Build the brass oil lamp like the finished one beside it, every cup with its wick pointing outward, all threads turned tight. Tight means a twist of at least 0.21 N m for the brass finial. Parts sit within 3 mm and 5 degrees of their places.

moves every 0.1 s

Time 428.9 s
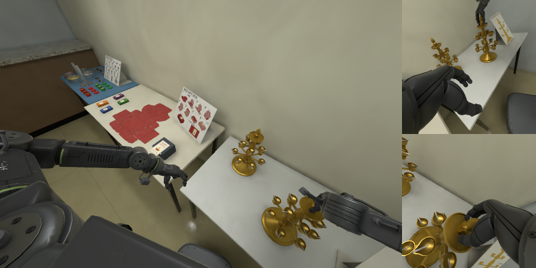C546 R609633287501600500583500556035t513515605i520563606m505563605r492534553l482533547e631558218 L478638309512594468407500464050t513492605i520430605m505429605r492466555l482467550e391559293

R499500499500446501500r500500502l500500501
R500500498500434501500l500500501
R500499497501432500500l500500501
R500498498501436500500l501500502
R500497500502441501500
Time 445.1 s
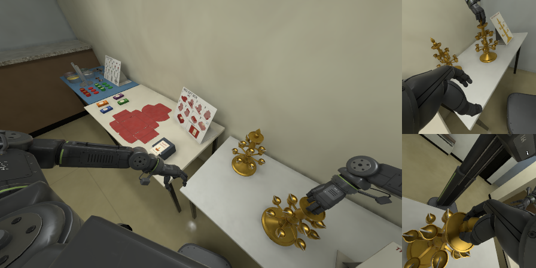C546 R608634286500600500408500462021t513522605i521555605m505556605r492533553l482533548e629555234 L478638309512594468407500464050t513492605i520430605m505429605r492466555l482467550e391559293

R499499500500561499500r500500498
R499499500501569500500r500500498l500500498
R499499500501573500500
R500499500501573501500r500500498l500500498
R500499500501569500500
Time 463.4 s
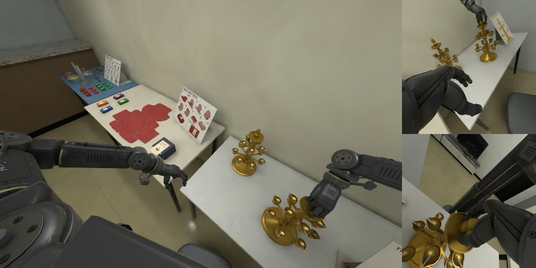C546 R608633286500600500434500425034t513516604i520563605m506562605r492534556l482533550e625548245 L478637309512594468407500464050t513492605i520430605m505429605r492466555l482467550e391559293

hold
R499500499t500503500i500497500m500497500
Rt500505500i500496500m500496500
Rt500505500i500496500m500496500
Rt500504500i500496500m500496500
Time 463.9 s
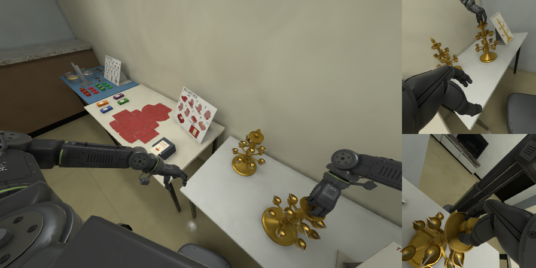C546 R608633286500600500433500425027t513519605i520559605m506559605r492534556l482533550e625548245 L478637309512594468407500464050t513492605i520430605m505429605r492466555l482467550e391559293

Rt500499500i500496500m500496500
Ri500496500m500496500
Ri500496500m499500500
Ri500496500m500501500
Rt500503500i499500500m500499500
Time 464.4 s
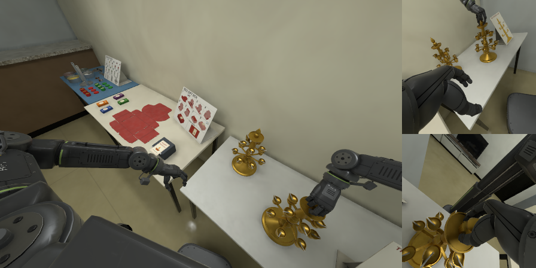C546 R608633286500600500433500425025t513518605i520555606m505557605r492534556l482533550e626548245 L478637309512594468407500464050t513492605i520430605m505429605r492466555l482467550e391559293

Rt501513497i499495498m500494498r500500499l501500499
Rt502522494i498491497m499489496r500500497l501500498
Rt502523492i499489496m499489495
R500499499500504500500t502523492i498488496m500488495l500500498
R499499499500518500500i498487496r500500498l500500498
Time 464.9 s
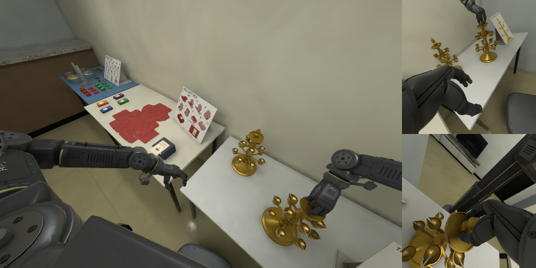C546 R608634286500600500432500427020t512521604i520554605m505554605r492534553l482533547e625548245 L478637309512594468407500464050t513492605i520430605m505429605r492466555l482467550e391559293

R499499499501534500500t503523492r500500498e508502479
R499499499501546500500t503524492m499488495r500500498l500500498
R499499499501551500500r500500498e513510460
R499499500500553500500t504526491r500500498l500501498e512515453 Le501503500
R499499500500554500500t506526491m499487495r500500498 Le501499502
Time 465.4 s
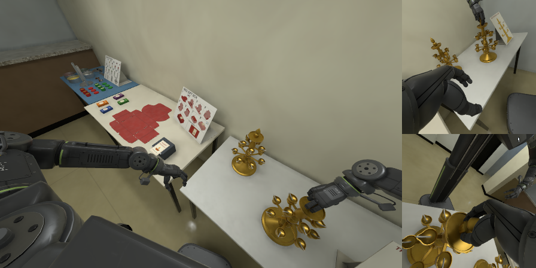C546 R608634286501600500402501481020t510521604i520553605m505554605r492534550l482534544e629551233 L478637309512594468407500464050t513492605i520430605m505429605r492466555l482467550e391559293

R499499500500554500500
R499499500501554500500
R499499500501554501500t508526491r500501499l500501499
R500499500501550501500
R500498500501536501500
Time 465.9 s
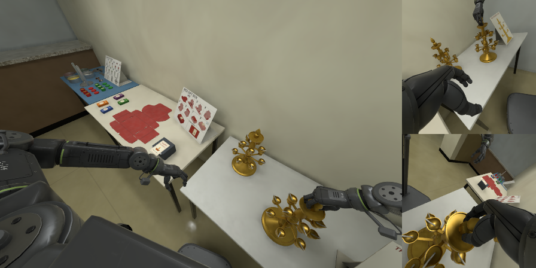C546 R608634287501600499414501551019t507522604i520553605m505554605r492534548l482535543e631554215 L478638309512594468407500464050t513492605i520430605m505429605r492466555l482467550e391559294

Rt512526491r499501499
hold
hold
Rt515526491i498488496m499487494r500501499
hold
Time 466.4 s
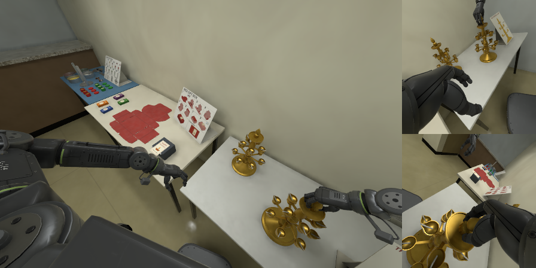C546 R608634287500600500420500560019t507522604i520553605m505554605r491536547l482535543e631554211 L478638309512594468407500464050t513492605i520430605m505429605r492466555l482467550e391559294

R500499500500506500500
R499499500500515500500t515526490
R499499500500517500500
R499499499501513500500
Rt516527490i497487495
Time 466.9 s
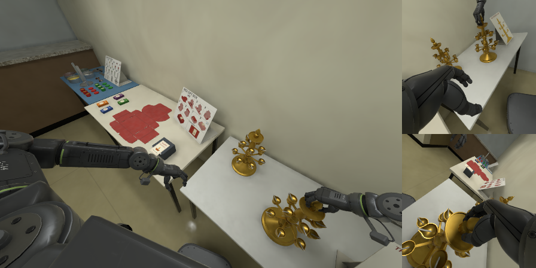C546 R608634287500600500430500571019t508522604i521553605m504554605r492536547l482535543e631554208 L478638309512594468407500464050t513492605i520430605m505429605r492466555l482467550e391559294

hold
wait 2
Rt512520494i497491497m500491496
Rt504506499i499497499m500497499
R499499499500501499500t500499500i500501500m500501500
Rt501499500i500501500m500501500
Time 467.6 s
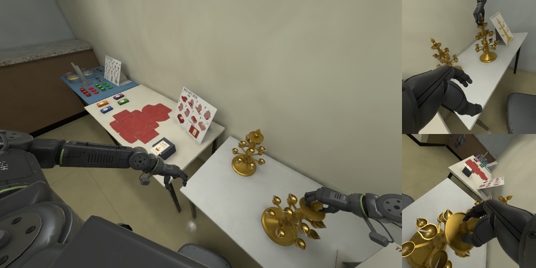C546 R608634287500600500431500572022t506520604i521554605m505555605r492536547l482535543e631554207 L478638309512594468407500464050t513492605i520430605m505429605r492466555l482467550e391559293

Rt501499500i500502500m500502500
Rt502498500i500502500m500502500
Rt503495500i500507500m500506500r500500501l500500501
Rt505490500i500512500m500511500r500499503l501498502
Rt504488500i499515500m500514500l500498505
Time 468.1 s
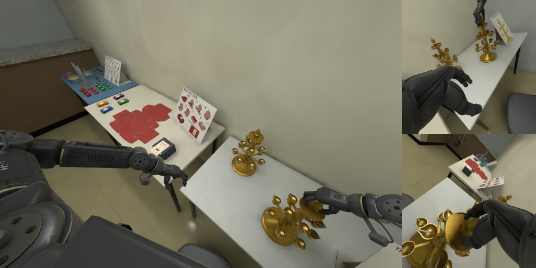C546 R608634287500600500431500573039t510512604i521564605m505564605r492535549l482534544e631554207 L478638309512594468407500464050t513492605i520430605m505429605r492466555l482467550e391559293

Rt503492500r500499505l500499503
Ri499505500l500500502
Rm501501500r500500503l500500501
Rl500500501
Rt500501500r500500502l500500501
Rl501500501
Rl501500501
R500498499l500500501
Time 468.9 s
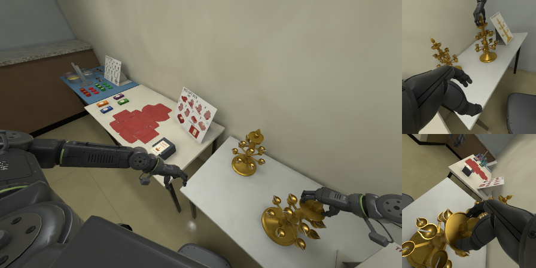C546 R608634287500600500431500573052t512507604i520571605m506571605r492534555l482533549e631554207 L478638309512594468407500464050t513492605i520430605m505429605r492466555l482467550e391559293

Rr500499501l500500501
R499495499
R499489499
R501483501
R510478507
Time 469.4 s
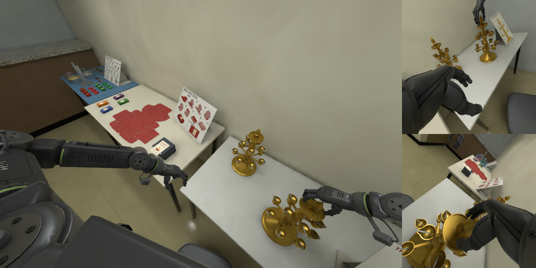C546 R608630287501600500431500573051t512507604i520571605m506571605r492534556l482533549e630554206 L478638309512594468407500464050t513492605i520430605m505429605r492466555l482467550e391559293

R521479515499499500500l500500501
R537487525496495500500
R548498531494491500500
R554510534492491502500
R550521530491495505500
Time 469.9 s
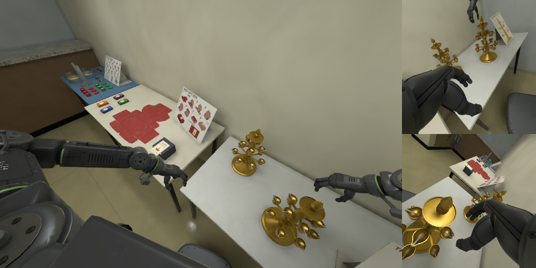C546 R625628297499600493426504567051t512507604i520571605m506571605r492534556l482533550e631553218 L478638309512594468407500464050t513492605i520430605m505429605r492466555l482467550e391559293

R532530517491503508500
R511535503492510510500
R493533493493516511500
R485526488494517511500e499519495
R486516490497513508500e500511491
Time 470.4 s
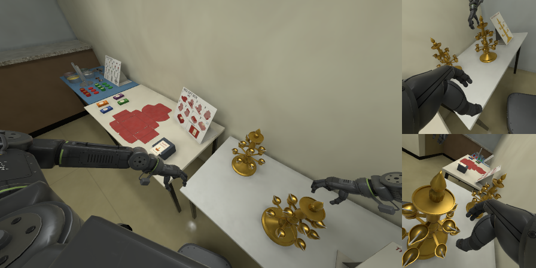C546 R627640298482597484436501577051t512507604i520571605m506571605r492534556l482533550e629560230 L478638309512594468407500464050t513492605i520430605m505429605r492466555l482467550e391559293

Re500506493
hold
R498500500500501500500
hold
R499499499
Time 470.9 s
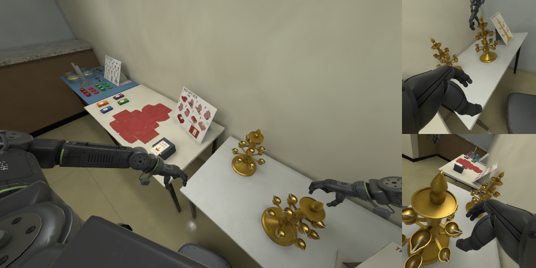C546 R626642297480597484439500579051t512507604i520571605m506571605r492534556l482533550e630561228 L478638309512594468407500464050t513492605i520430605m505429605r492466555l482467550e391559293

hold
R496503497
R491510495
R487518493
R486524492
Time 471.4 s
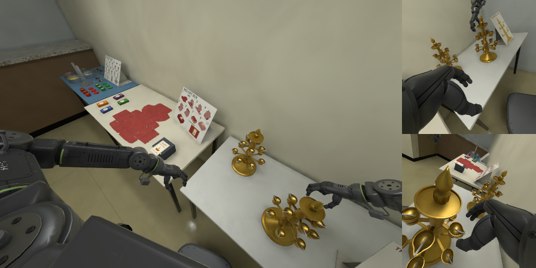C546 R623645296480597484439500579051t512507604i520571605m506571605r492534556l482533550e629562227 L478638309512594468407500464050t513492605i520430605m505429605r492466555l482467550e391559293

R487524493
R490523493
R494516495
R497509497
hold
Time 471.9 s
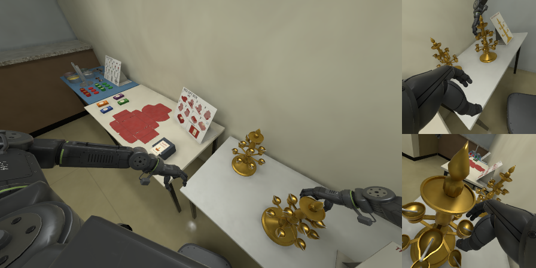C546 R620653294480597484439500579051t512507604i520571605m506571605r492534556l482533550e629566228 L478638309512594468407500464050t513492605i520430605m505429605r492466555l482467550e391559293

hold
hold
Rt500505500i500497500m500497500
Rt500506500i500495500m500495500
Rt500506500i500495500m500495500
Rt500505500i500495500m500495500
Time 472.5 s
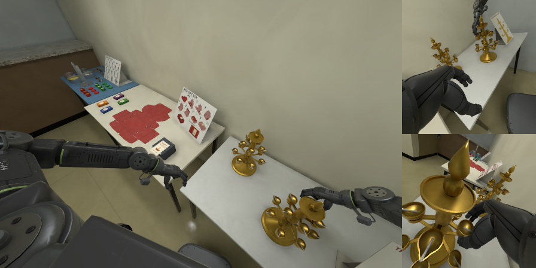C546 R620653294480597484439500579041t512513604i520567605m506567605r492534556l482533550e629566228 L478638309512594468407500464050t513492605i520430605m505429605r492466555l482467550e391559293

Ri500495500m500495500
Rt500504500i500495500m500495500
Ri500495500m500495500
Rt500503500i500495500m500495500
Rt500499500i500495500m500499500
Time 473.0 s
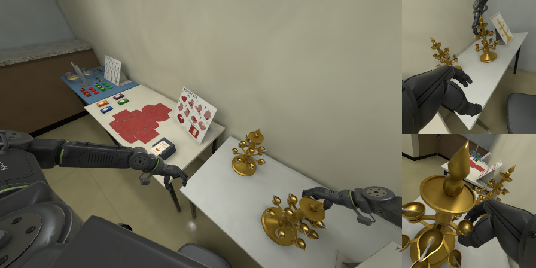C546 R620653294480597484439500579032t512516604i520560606m506560606r492534556l482533550e629566228 L478638309512594468407500464050t513492605i520430605m505429605r492466555l482467550e391559293

Rt500502500i500499500m500499500
Rt501508499i499498499m500497499r500500499l501500499
Rt501514498i499497499m499495498r500500497l501500498
Ri499495499m499494498
Ri500494499m500493498l501500498
